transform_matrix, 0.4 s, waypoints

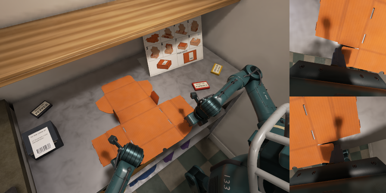R 359 -140 32, 26 -10 -96, -18 -98 5, 0. L 421 221 28, 27 1 -96, -15 -99 -5, 0. Base. Camera 218 325 751, 44 -44 -79, -67 -74 4
right matrix: 0.951 -0.177 0.255 0.359 -0.158 -0.983 -0.096 -0.140 0.268 0.051 -0.962 0.032; gripper: 0.000
left matrix: 0.950 -0.149 0.273 0.421 -0.157 -0.988 0.006 0.221 0.269 -0.048 -0.962 0.028; gripper: 0.000
base: 0.000 0.000 0.000

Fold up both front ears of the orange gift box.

right matrix: 0.950 -0.143 0.278 0.368 -0.159 -0.987 0.035 -0.093 0.269 -0.078 -0.960 0.069
left matrix: 0.950 -0.184 0.251 0.414 -0.161 -0.981 -0.109 0.177 0.266 0.064 -0.962 0.065
